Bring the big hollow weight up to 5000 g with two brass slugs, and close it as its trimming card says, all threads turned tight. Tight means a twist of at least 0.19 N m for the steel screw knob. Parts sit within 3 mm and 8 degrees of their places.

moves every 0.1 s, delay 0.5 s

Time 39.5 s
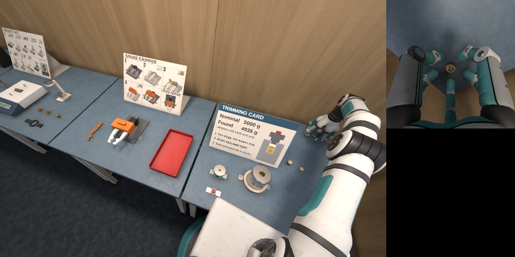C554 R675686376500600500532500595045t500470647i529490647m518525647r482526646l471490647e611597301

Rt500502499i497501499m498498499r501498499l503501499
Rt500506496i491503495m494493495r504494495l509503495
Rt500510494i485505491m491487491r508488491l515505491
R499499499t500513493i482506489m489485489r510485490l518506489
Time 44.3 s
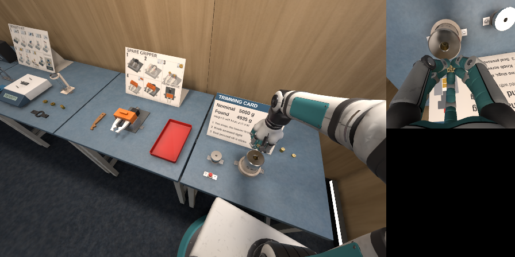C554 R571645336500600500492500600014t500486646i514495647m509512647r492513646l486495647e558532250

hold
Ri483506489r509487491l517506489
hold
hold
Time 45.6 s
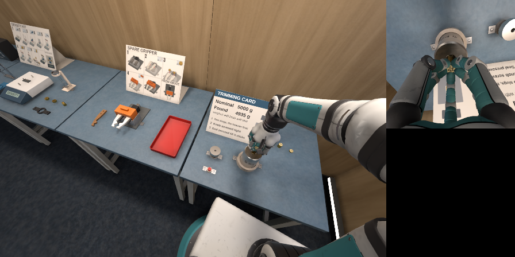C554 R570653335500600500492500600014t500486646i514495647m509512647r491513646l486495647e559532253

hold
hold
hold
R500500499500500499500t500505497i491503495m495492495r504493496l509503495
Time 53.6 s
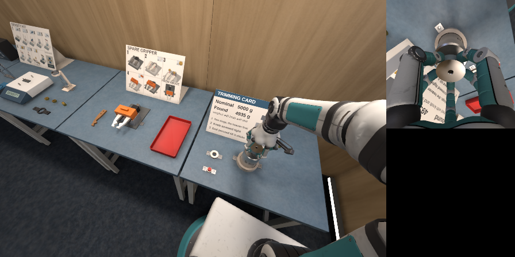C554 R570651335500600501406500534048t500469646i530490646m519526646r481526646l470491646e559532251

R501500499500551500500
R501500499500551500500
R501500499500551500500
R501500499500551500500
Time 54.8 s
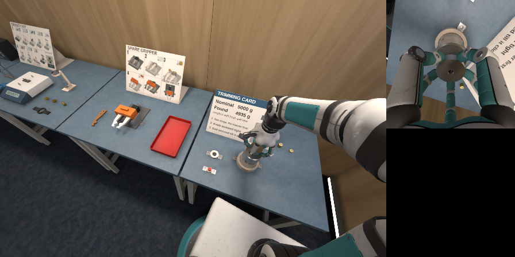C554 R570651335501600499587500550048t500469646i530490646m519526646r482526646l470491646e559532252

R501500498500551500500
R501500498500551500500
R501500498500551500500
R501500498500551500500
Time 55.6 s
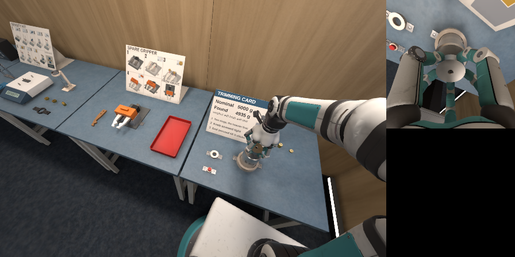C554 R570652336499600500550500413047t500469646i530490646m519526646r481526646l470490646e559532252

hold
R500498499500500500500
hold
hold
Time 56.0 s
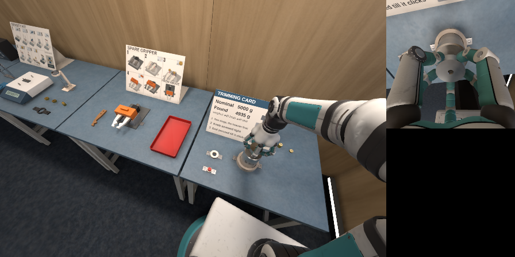C554 R570652336499600500507500400047t500469646i530490645m519526646r481526646l470490646e559532252

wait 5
R501500498500501500500t500511495i486504494m489489494r510489494l515505493
R501501498t500503499i496501499m497497499r503497499l504501499
R501501498500501500500t500499500i501500500m500501500r499500500l500499500
hold
R500501498500498500500t500499500i501500500m500501500r500501500l500500499
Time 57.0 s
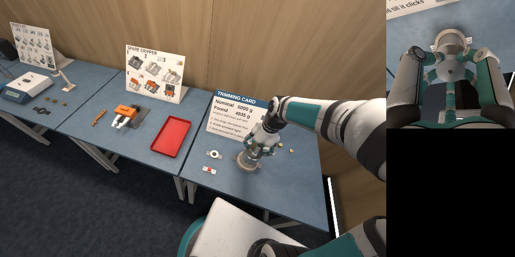C554 R570652336499600500506500400048t500469646i530491646m519526646r481526646l470490646e559532252

R500501498500494500500m500501500l499500500
R501501498500486500500t500497500i503499500m502503500r499503500l497500500
R501501498500476500500t500495500i505498500m503504500r497505500l494499500
R500500499500464500500t500494500i505498500r497504500
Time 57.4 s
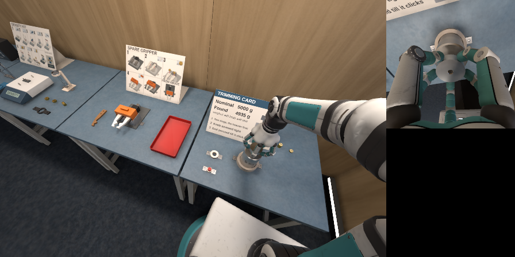C554 R570652336499600500505500400051t500467646i531490646m520527646r480527646l468489646e559532252

R500499499500453500500t500497500l497499500
R500498499500449500500
R501498499500448500500
R501499499500448500500
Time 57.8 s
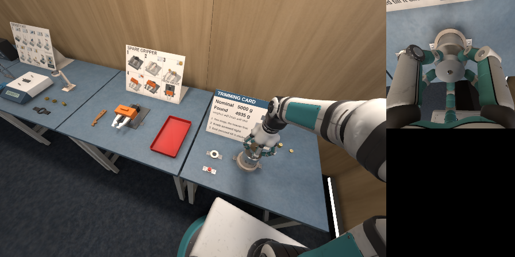C554 R570652335500600500527500404057t500463646i534489646m521530646r479530646l465489646e559532252

R500500499500448500500
R500499499500448500500
R501499499500448501500
R501499499500448501500
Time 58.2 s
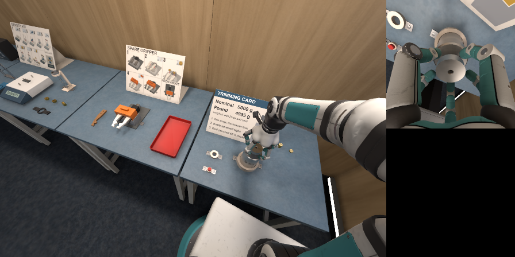C554 R570652335500600499586499448063t500460646i537488646m523532646r477532646l462488646e559532252

R500499499500448500500
R500499499500448500500
R500499499500448500500
R501499499500449500500
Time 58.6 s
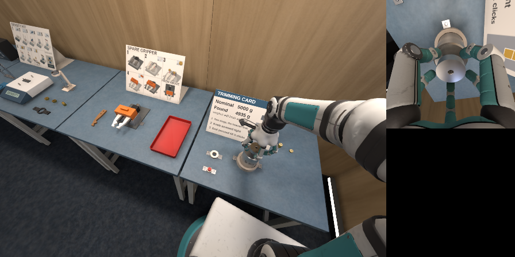C554 R570652335500600499597500526063t500460646i537488646m523532646r477532646l462488646e559532252

R501499499500450500500
R500499499500451500500
R500499499500451500500
R501499499500451500500
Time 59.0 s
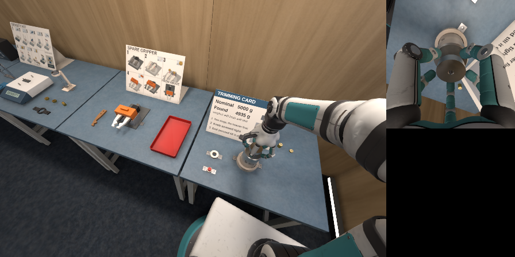C554 R570652335501600500539500592063t500460646i537488646m523532646r477532646l462488646e559532252

R501499498500451500500
R500499498500450500500
R500499499500450500500
R500499499500451500500
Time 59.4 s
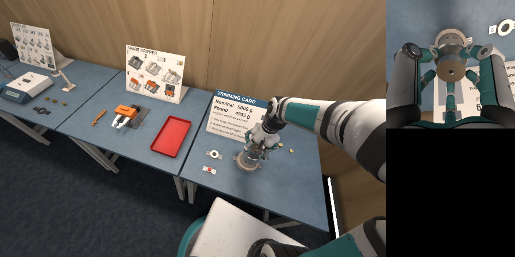C554 R570652335501600500474500597063t500460646i537488646m523532646r477532646l462488646e558532251

R501499499500451500500
R501499499500450500500
R501499499500450500500
R500500499500451500500
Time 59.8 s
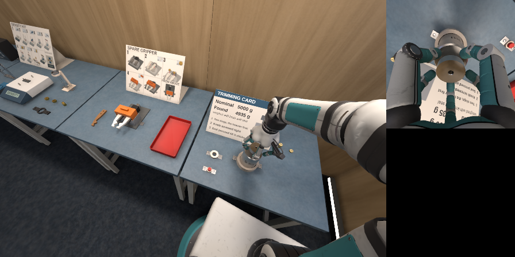C554 R570652335500600500414500551063t500460646i537488646m523532646r477532646l462488646e558532251

R500500499500451501500
R500499499500450501500
R501499499501450500500
R501499499501457500500
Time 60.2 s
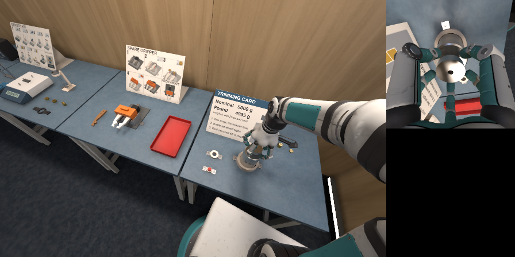C554 R570652335500600500403500477063t500460646i537488646m523532646r477532646l462488646e559532251

R501499499500476500500
hold
hold
R500499498500502500500
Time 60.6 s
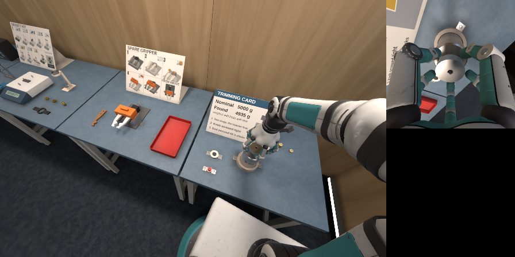C554 R570652335499600500446500416063t500460646i537488646m523532646r477532646l462488646e559532252

R500499498500503500500t500503500i497501500m498497500r502497500l503501500
Rt500507500i494502500m496495500r504494500l507502500
R501499499501504500500t500510500i491503500m495492500r506492500l509503500
R501499499501513500500t500501500i498501500m499499500r501498500l502500500
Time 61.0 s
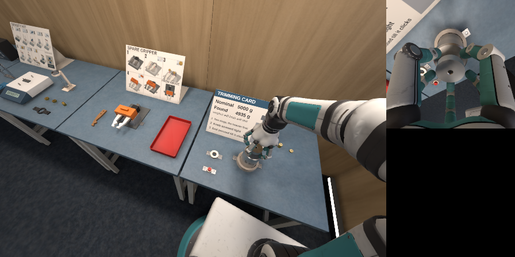C554 R570652335499600500465499406063t500460646i537488646m523532646r477532646l462488646e559532252

R500499499500523500500t500505498i493502497m496494497r505493497l508502497
R500500499500535500500t500511495i486505493m490487493r510486492l517504492
R501500499500545500500t500515493i481506491m488484491r512483490l521506490
R501499499500549500500
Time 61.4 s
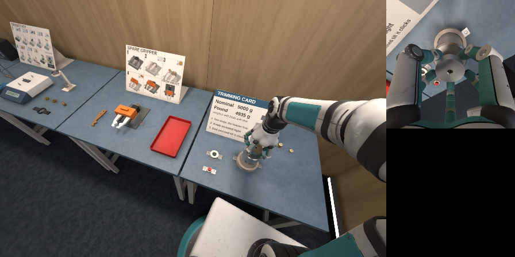C554 R570652335499600500460500408052t500466647i532489646m520527646r480527646l467490646e559532251

R501499499500550500500
R501499499500550500500t500513495i483506493m488485492l519504492
R501499499500549500500
R501499499500549500500
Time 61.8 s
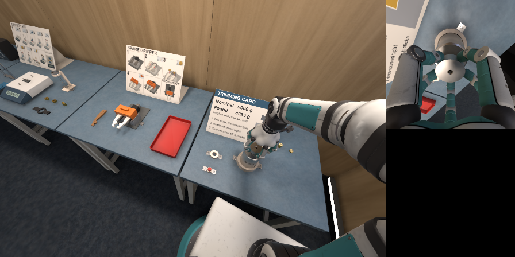C554 R570652335500600501420500440048t500468646i530490645m519525645r482526645l469491645e559532251

R501499499500550500500
R501499499500550500500
R501499499500549500500m487486491r510483491
R501499499500549500500
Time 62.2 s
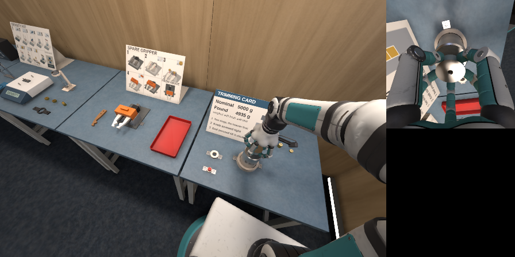C554 R570652335500600501401500512047t500468645i530490645m519525645r482526645l469491645e559532251

R501499498500550500500
R501499498500550500500l520503491
R501499498500549500500
R501499498500550500500
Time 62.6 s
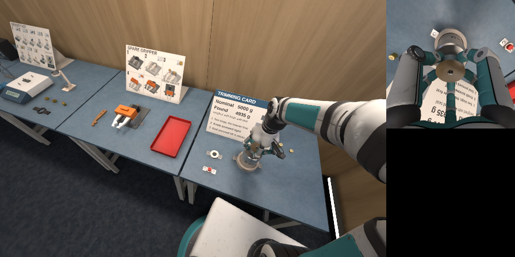C554 R570652335500600500436500577047t500468645i530490645m519525645r482526645l469491645e559532251

R501499498500551500500
R501499498500552500500
R501499498500552500500
R501499498500552500500
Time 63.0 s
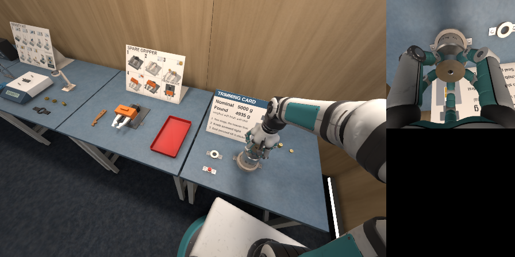C554 R570652335501600500508500600047t500468645i530490645m519525645r482526645l469491645e559532251

R501499498500552500500
R501499498500552500500
R501499498500552500500
R501499498500552500500
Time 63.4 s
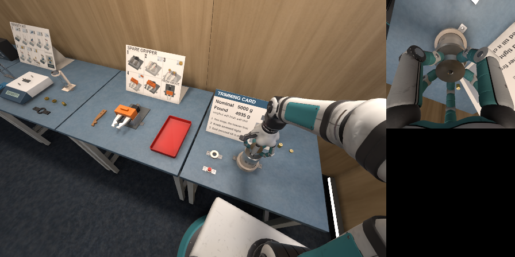C554 R570652336500600500583500556047t500468646i530490645m519525645r482526645l469491645e559532252

R500499498500552500500
R500499498500552500500
R500499498500552500500t500513494m487487492r509483491l520503491
R500499498499552500500
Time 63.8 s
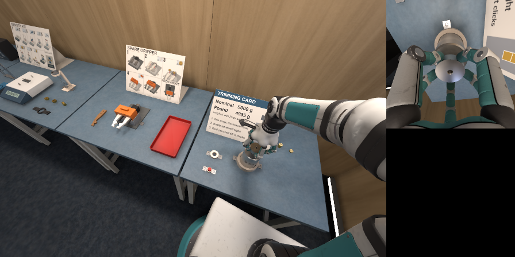C554 R570652336500600499599500490047t500468646i530490645m518525645r481525645l469490645e559532252

R500499498499552500500
R500499498500544500500
R500499499500523500500
R500499499500507500500
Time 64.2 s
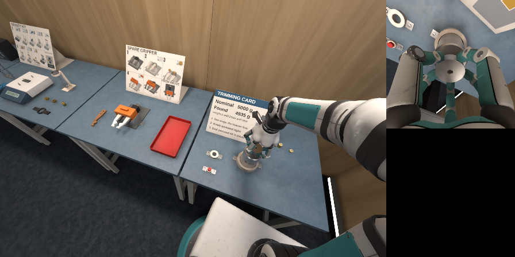C554 R570652335499600500562500421047t500468646i530490645m518525645r481525645l469490645e559532252

hold
hold
R500499499500500500500t500508497i490503496m493492496r506490496l512502496
R500499499500501500500t500501499i498501499m499499499r501498499l502500499
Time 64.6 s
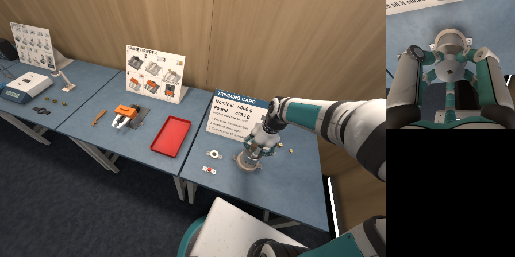C554 R570652335499600500506500400047t500467645i529490645m518525645r481525645l469490645e559532252

Rt500499500i501500500m500501500r500501500l499500500
hold
R500499499500498500500t500499500m500501500r499500500
R500499499500495500500i501500500r499500500l500499500
R500499499500487500500t500497500i502499500m501502500r498502500l497498500
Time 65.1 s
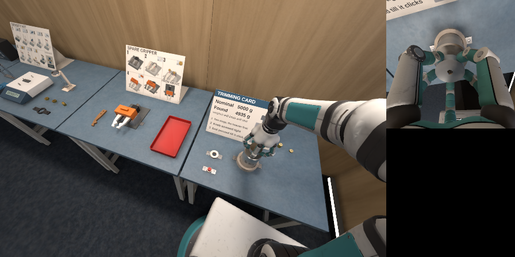C554 R570652335499600500504500400050t500466646i530490645m519526645r480526646l468490646e559532252

R501499499500476500500i502498500
R501499499500463500500t500499500l498500500
R501500498500453500500i502499500m501501500r499501500l499500500
R500500498500449500500t500499500i503499500m502502500r499502500l499500500
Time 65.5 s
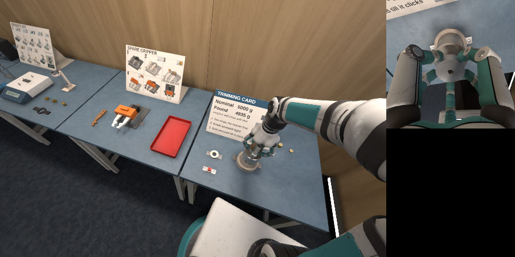C554 R570652335499600500507500400052t500465646i532490645m519527645r479527646l467489646e559532252

R500499499500448500500t500498501i503499501m502502501r499502501l498499501
R501499499500448500500m502502501r499502501
R501499499500448501500
R500499499500448501500r500501500l499500500
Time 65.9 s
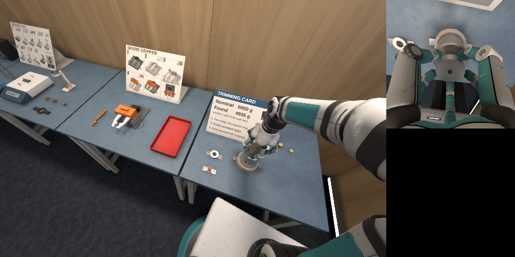C554 R570652335500600499557499418056t500463646i534489645m520529645r478529646l465488646e559532252

R500499499500448500500m501501500
R500499499500448500500
R501499499500448500500
R501499499500449500500i501500500
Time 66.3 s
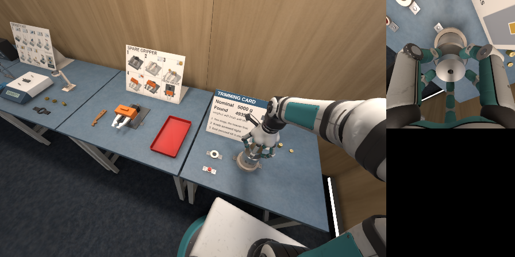C554 R570652335500600499599500485061t500461647i537488646m522531646r477531647l463488647e559532252

R500499499500450500500
R500500499500450500500
R501500499500450500500
R501499499500450500500
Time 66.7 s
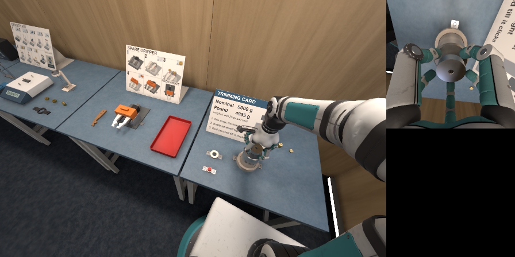C554 R570652335501600499580500561062t500461647i537488646m523532646r477532647l463488647e559532252

R500499499500450500500
R500499498500451500500
R501499499500451500500
R501499499500450500500
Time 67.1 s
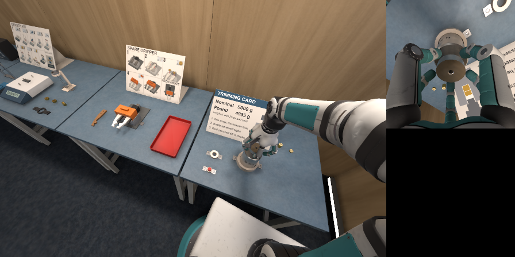C554 R570652335501600500514500599062t500461647i538488646m523532646r477532647l463488647e559532252

R500499499500450500500
R500499499500451500500
R501499499500451500500
R501499499500450500500
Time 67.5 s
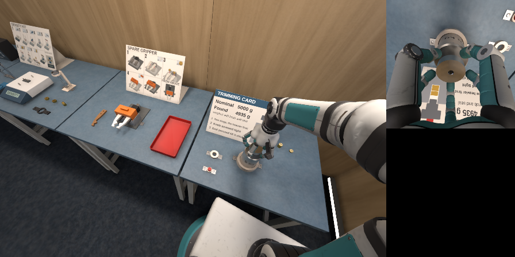C554 R570652335501600501442500581062t500461647i538488646m523532646r477532647l463488647e559532251

R500499499500450500500
R500499499500451500500
R501500499500451500500
R501500499500450500500
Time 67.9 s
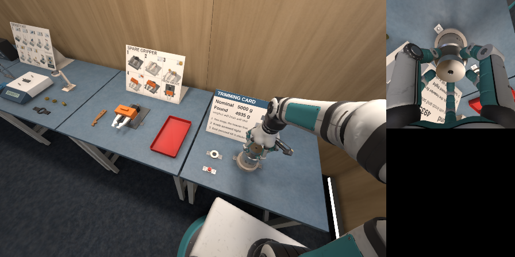C554 R570652335500600501402500518062t500461647i538488646m523532646r477532647l463488647e559532251

R500499499500450500500
R500499498500455500500
R501499498500474501500
R501499499500492501500
